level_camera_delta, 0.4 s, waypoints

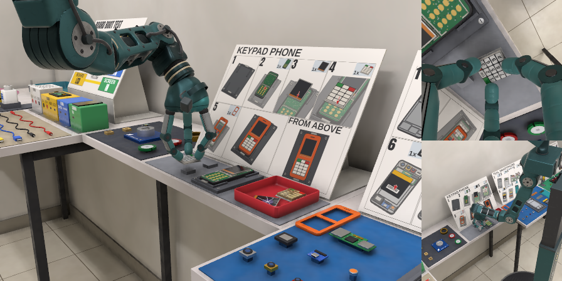R -53 261 871, 0 100 0, -89 0 45, 30, tips 0 -24 152, 19 11 152, -21 12 152. Base. Camera 310, -1 26 96, 100 2 0

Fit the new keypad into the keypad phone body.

R535495463499491500485t500504498i496498498m505497498 B500500500
